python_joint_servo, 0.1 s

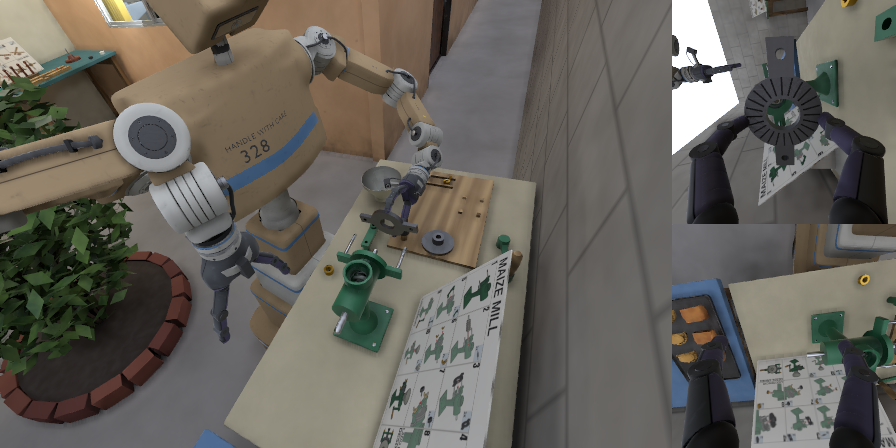R joints 134 48 -114 121 -84 29 69, 329 -319 299, 0 0 -100, 0 100 0, 126, tips 0 -74 146, 0 74 147. L joints 43 44 -72 90 -22 36 33, 378 66 161, 6 -99 -13, 11 14 -98, 80, tips 0 48 146, 0 -49 146. Torso joints 511. Base. Camera 656 -426 754, -48 50 -72, 81 58 -14
right.servo_j([2.340, 0.830, -1.988, 2.111, -1.460, 0.498, 1.203])
right.gripper.move(0.126)
right.move_thumb(0.000, -0.074, 0.146)
right.move_index(0.000, 0.074, 0.147)
left.servo_j([0.753, 0.772, -1.248, 1.574, -0.376, 0.634, 0.582])
left.gripper.move(0.080)
left.move_thumb(0.000, 0.048, 0.146)
left.move_index(0.000, -0.049, 0.146)
torso.move(0.511)
base.move(0.000, 0.000, 0.000)

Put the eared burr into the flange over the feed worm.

left.servo_j([0.622, 0.712, -1.181, 1.586, -0.261, 0.585, 0.643])
left.gripper.move(0.065)
left.move_thumb(0.000, 0.005, 0.135)
left.move_index(0.000, 0.014, 0.123)
